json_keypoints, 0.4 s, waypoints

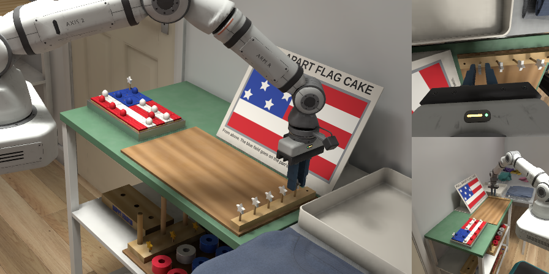R 665 -336 62, 0 0 -100, -97 -23 0, 22. Base. Camera -118 -1354 803, 42 79 -45, 89 -44 5
{"arm": {"points": [664.8, -336.2, 181.6, 685.0, -331.5, 61.6, 644.5, -340.9, 61.6]}, "base": [0.0, 0.0, 0.000]}

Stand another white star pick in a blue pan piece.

{"arm": {"points": [665.0, -336.0, 182.3, 674.7, -333.8, 62.3, 655.2, -338.4, 62.3]}, "base": [0.1, 0.0, 0.000]}
